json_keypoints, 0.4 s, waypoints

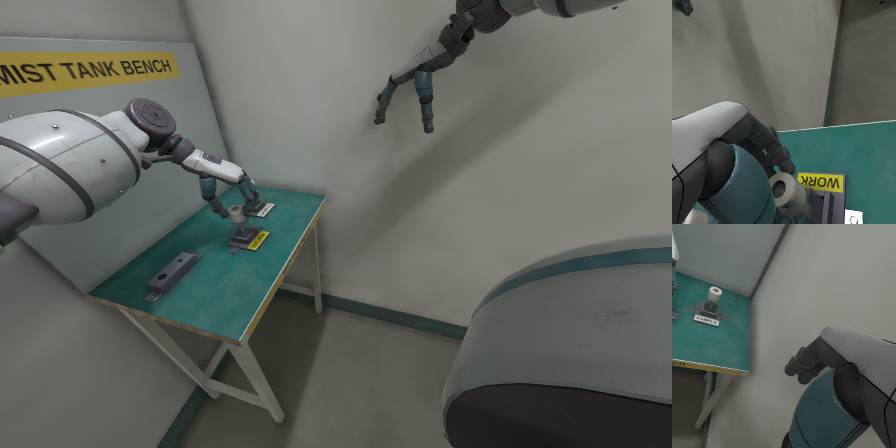R 517 -658 1104, 0 0 -100, 100 0 0, 119, tips 21 -14 152, 30 130 154, 6 130 155. L 776 -267 906, 0 -1 -100, 50 87 0, 36, tips 22 -30 153, 34 -85 154, 8 -86 154. Base. Camera 233 -65 1251, 52 -60 -61, -75 -66 0
{"right": {"points": [517.2, -658.4, 1224.0, 447.7, -658.5, 1104.0, 586.7, -658.5, 1104.0], "thumb": [21.3, -13.6, 151.9], "index": [30.0, 129.6, 153.6], "middle": [5.7, 130.2, 154.5]}, "left": {"points": [775.5, -266.2, 1026.2, 789.4, -242.8, 906.1, 761.8, -290.9, 906.3], "thumb": [21.8, -30.0, 152.8], "index": [34.1, -85.4, 154.3], "middle": [8.4, -86.4, 154.1]}, "base": [0.0, 0.0, 0.000]}

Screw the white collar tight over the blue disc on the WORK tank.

{"right": {"points": [517.2, -658.1, 1224.2, 447.6, -658.2, 1104.2, 586.6, -658.2, 1104.2]}, "left": {"points": [775.5, -265.7, 1026.6, 793.0, -236.1, 906.5, 758.6, -296.9, 906.8], "thumb": [21.8, -23.0, 152.8], "index": [34.1, -93.0, 154.3], "middle": [9.4, -92.9, 154.3]}, "base": [0.1, -0.1, 0.000]}
